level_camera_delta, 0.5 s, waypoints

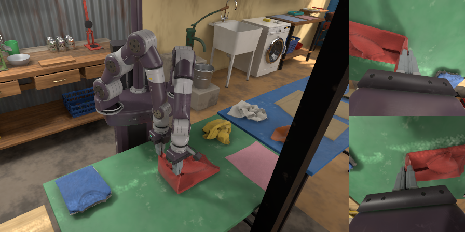R -21 764 870, -1 100 0, 80 1 60, 6. L 56 765 754, 0 100 -1, -76 -1 -65, 4. Base. Camera 1709, 3 55 84, 100 -6 0

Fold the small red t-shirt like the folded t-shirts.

R546484533501500499499 L546484532500506499496 B500500500
